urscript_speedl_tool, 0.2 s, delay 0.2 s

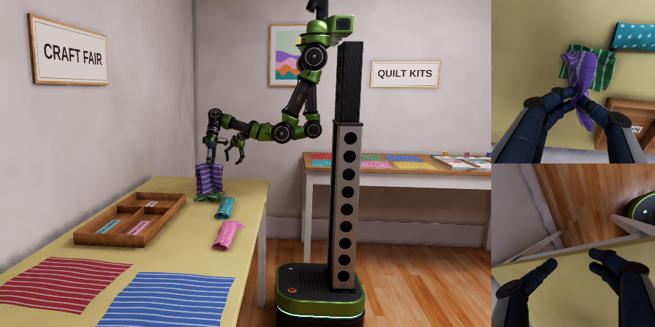R -75 424 2394, -26 96 2, 91 25 -32, 47, tips 0 -32 146, 12 31 146, -12 31 146. L -174 366 1953, -8 100 1, -9 0 -100, 0, tips 0 11 145, 12 -4 146, -12 -2 147. Base. Camera 1326, 0 18 98, 100 -1 0

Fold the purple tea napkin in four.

speedl(in_tool([0.000, 0.000, 0.000, 0.00, 0.00, 0.00]), a=5) # right
rq_move(161) # right
set_thumb([0.000, 0.000, 0.000]) # right
set_index([0.000, 0.000, 0.000]) # right
set_middle([0.000, 0.000, 0.000]) # right
speedl(in_tool([-0.004, 0.117, -0.004, -0.03, 0.04, -0.04]), a=5) # left
rq_move(255) # left
set_thumb([0.000, 0.000, 0.000]) # left
set_index([0.000, 0.000, 0.000]) # left
set_middle([0.000, 0.000, 0.000]) # left
set_base([0.000, 0.000, 0.00])
